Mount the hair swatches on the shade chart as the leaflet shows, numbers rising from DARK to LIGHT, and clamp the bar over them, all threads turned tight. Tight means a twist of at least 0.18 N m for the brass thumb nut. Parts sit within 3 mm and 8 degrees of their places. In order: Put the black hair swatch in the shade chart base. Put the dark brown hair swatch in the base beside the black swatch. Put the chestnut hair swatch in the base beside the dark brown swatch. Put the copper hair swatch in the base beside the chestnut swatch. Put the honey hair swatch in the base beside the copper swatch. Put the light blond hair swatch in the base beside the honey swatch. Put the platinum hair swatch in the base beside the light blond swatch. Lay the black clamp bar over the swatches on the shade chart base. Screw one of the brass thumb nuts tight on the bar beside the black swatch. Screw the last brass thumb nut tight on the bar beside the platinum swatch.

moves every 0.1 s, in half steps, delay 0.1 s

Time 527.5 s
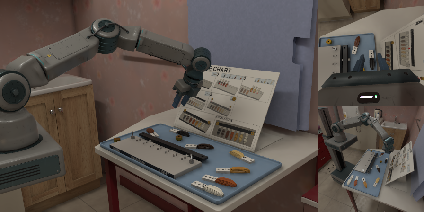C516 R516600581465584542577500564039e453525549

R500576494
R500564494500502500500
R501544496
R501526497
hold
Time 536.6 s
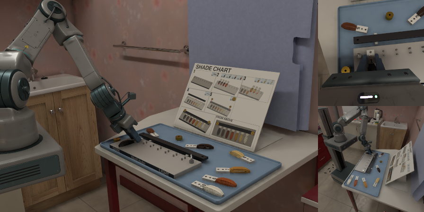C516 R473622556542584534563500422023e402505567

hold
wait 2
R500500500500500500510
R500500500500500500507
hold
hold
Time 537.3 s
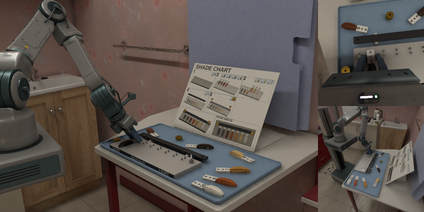C516 R473622556542584535563500422030e402505567

R500496500
R500490500
R500478500
R500464500
R508462498500504500510
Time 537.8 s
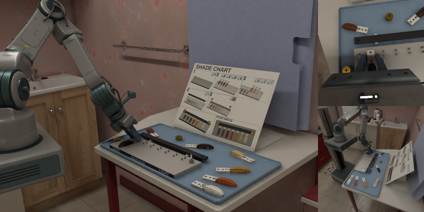C516 R473619556542584535563500422030e401500564

R521472494500510500500
R551488488500524500500
R588496479500542500500
R615500473500558500500
R630500468500564500500
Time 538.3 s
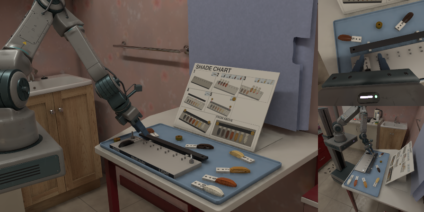C516 R486614552549584525545500411040e409496559

R634502467500566500500
R636504466498568501500
R627508469498564501500
R611514472500556500500
R581520479500542500500
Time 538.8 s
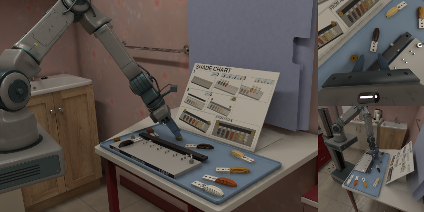C516 R520615544554584494489500401040e437497545

R545520488500524500500
R517512495
hold
R500502500500500500500
hold
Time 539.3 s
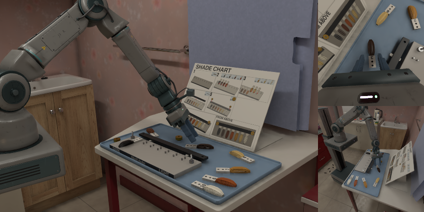C516 R529618542553584486474500403040e443500543

R500500500
hold
hold
hold
R503510497
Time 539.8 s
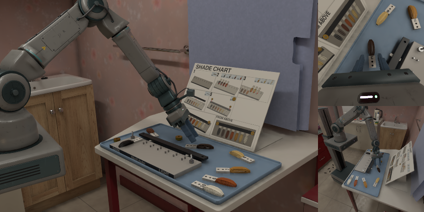C516 R529618542552584486474500403040e443500543

R506520494
R505528494
R501526497
R500520500
R500514500
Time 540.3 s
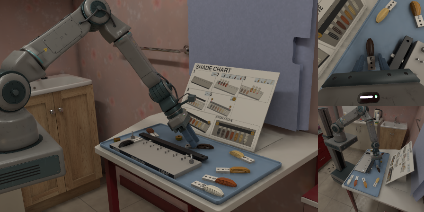C516 R529624541552584486474500403040e445505545

hold
hold
hold
R500500500500500500476
hold
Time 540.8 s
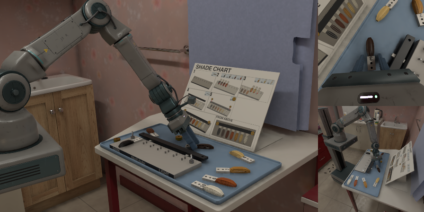C516 R529625541552584486474500403023e445506546

hold
hold
hold
R499500498500500500490
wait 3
R500494500
R500484500500502500500
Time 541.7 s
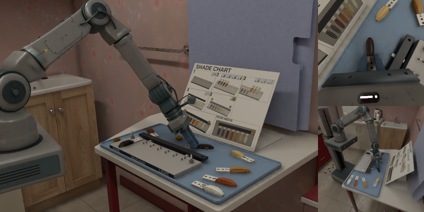C516 R529625541552584486474500403023e445506546

R496464501500508500500
R486448502500516500500
R470448503500534500500
R453460502498554501500
R440480504498570501500
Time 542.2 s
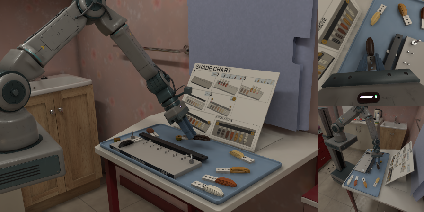C516 R524614541548584475453500412023e440498543

R436492503498576501500
R434500504498578501500
R434500504498578501500
R434500504498578501500
R434500504500578500500e501522516
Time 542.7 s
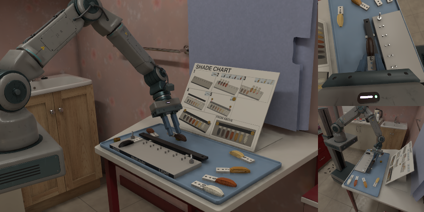C516 R507613542521584450408500461023e437501548

R435500505500578500500e504520513
R434500504499578503500e508518506
R436498503499580503500
R435500501500580500500
R434500504500578500500
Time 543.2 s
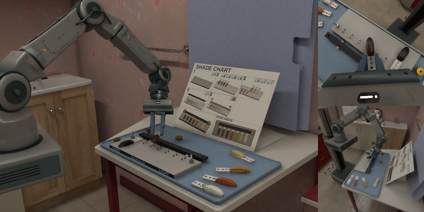C516 R491613543484584448405500530023e439505550

R436502503500576500500
R444510503499568503500
R453518502499558503500
R469520501500538500500
R485516500500518500500
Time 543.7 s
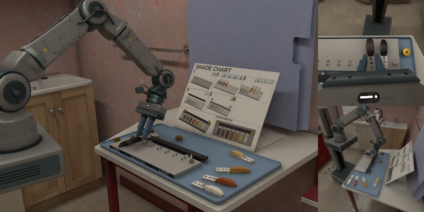C516 R477616544459584464434500575023e442505547

R496508499500506500500
hold
hold
hold
R500500500
hold
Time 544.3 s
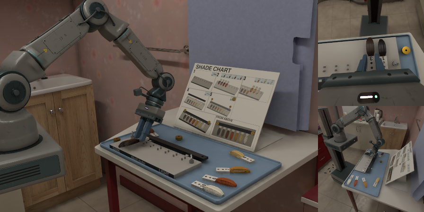C516 R477617544458584465436500577023e442505547

hold
R502506499
R504510501500502500500
R503516501
R502516499
R499514498
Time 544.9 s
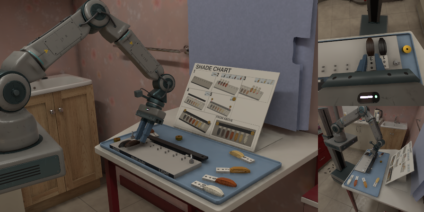C516 R477620544458584465436500577023e444507548

R500512500
hold
hold
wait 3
R500502500500500500510
R500502500500500500507
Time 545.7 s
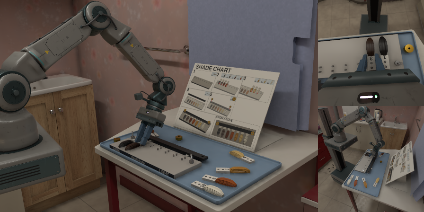C516 R477621544458584465436500577023e444508548

hold
hold
R500496500
R500490500
R500478500
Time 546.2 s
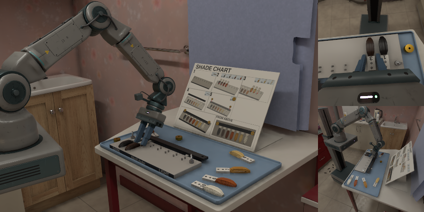C516 R477621544458584465436500577030e444508548

R500462500
R501462504501496497510
R503472510505488496500
R508488525510474493500e474484510
R515496543515456487500e465480515
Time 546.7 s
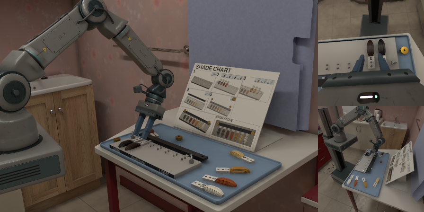C516 R478614545461585465432500574040e440502547

R520500557522440483500e462476512
R523500566526432484500
R525500568531430486500
R526500570532428490500
R525502568534428494500
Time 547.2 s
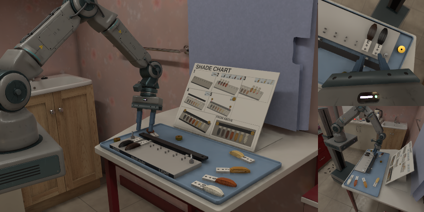C516 R483614561491596472404499527040e433496547

R523504568535430498500
R522510564534434500500
R522520556528442504500
R515526541520458504500
R510524524511476503500
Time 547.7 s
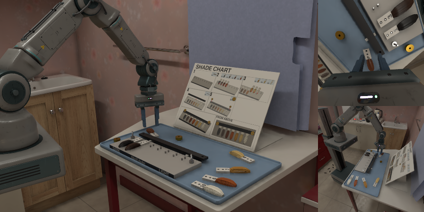C516 R489617577501600496405500470040e442496540

R503514510506490500500
hold
hold
R500500500
hold
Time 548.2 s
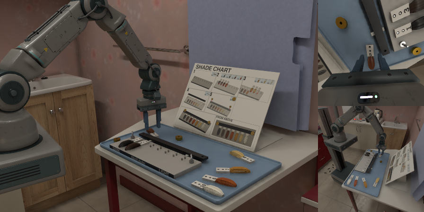C516 R490619579501600500407501464040e443497539

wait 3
R502512499501500502500
R504524501
R504532501
R503528501
R500522500
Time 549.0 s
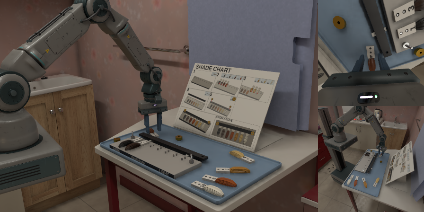C516 R490624579500600500407500464040e446501540

R500516500
R500508500
hold
hold
R500500500500500500476
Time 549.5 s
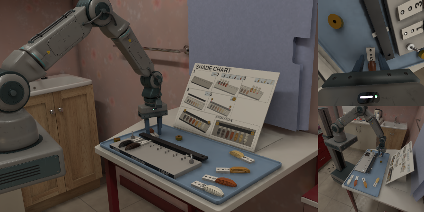C516 R490627579500600500407500464040e446502541

hold
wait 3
R499500498500500500490
hold
hold
hold
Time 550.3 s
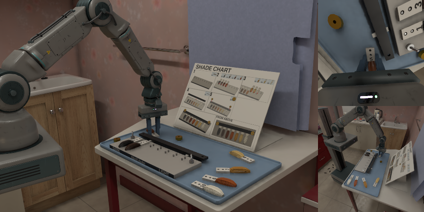C516 R490627579500600500407500464023e446502541

R500494500
R500482500
R500460500
R499442496500494500500
R497432484500476500500
R496436468500456500500
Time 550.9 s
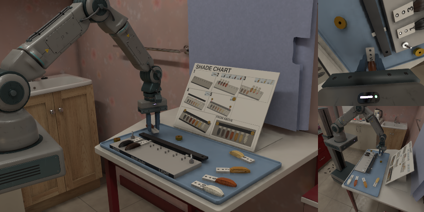C516 R490618578500600500408500461023e444495537

R496456447500432500500e498454446
R492476433501412502500e509464441
R490492426501402502500
R490496426503400501500
R489500424502400499500
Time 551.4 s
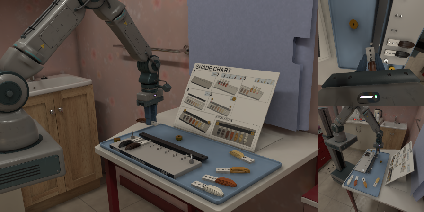C516 R488610563500600500454500411023e446486521

R492500425502398499500
R492506425503398501500
R492514427503402501500
R492530433503412501500
R492542446500426500500e538522446
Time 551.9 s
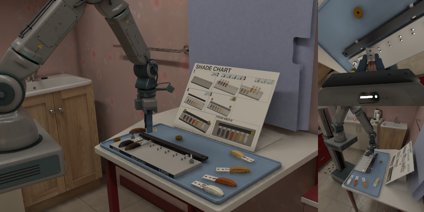C516 R486612544500600500539500408023e452484504

R494536466500452500500e533524458
R497524482500476500500e521516475
hold
R499504498500498500500
hold
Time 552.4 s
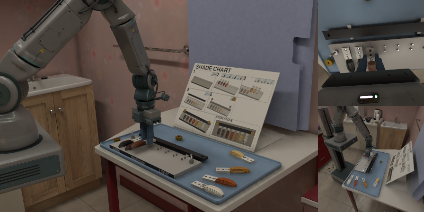C516 R485619538500600500565500424023e457488498

hold
hold
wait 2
R504506499500504500500
R505512496500506500500
R503516497
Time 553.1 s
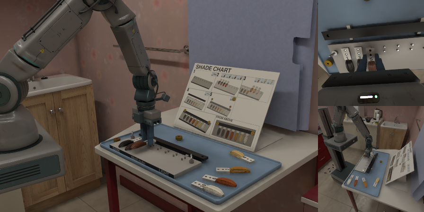C516 R486620538499600500563500422023e457488498

R502516499500502500500
R500514500
R500512500
hold
hold
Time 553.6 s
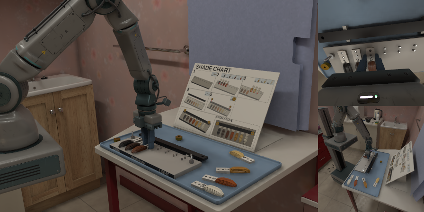C516 R486623537499600500562500422023e459490499

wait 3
R500500500500500500510
R500500500500500500507
hold
hold
R500496500
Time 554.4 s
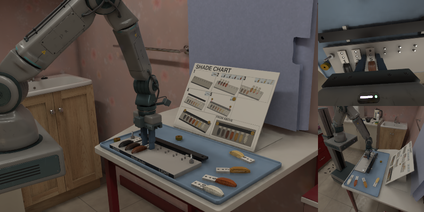C516 R486623537499600500562500422030e459490499

R500490500
R500474500
R500454500
R505444494500504500510e477472467
R512448486500510500500
